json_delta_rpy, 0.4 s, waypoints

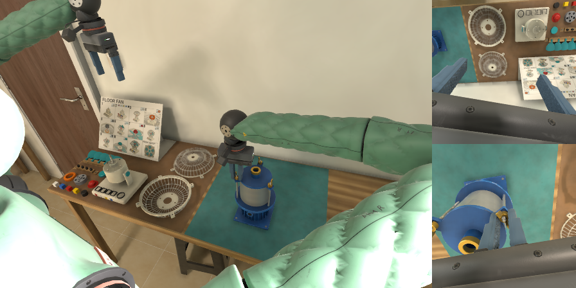R 611 -49 994, 0 0 -100, -28 96 0, 14. L 516 350 1334, 0 0 -100, 8 100 0, 110. Base. Camera 107 -363 1571, 64 49 -59, 56 -82 -8

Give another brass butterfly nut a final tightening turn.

{"right": {"position": {"x": -0.6, "y": 0.3, "z": 0.6}, "rotation": {"roll": 0.0, "pitch": 0.1, "yaw": -4.0}, "grip": 0.06}, "left": {"position": {"x": -0.1, "y": 0.1, "z": 0.0}}}
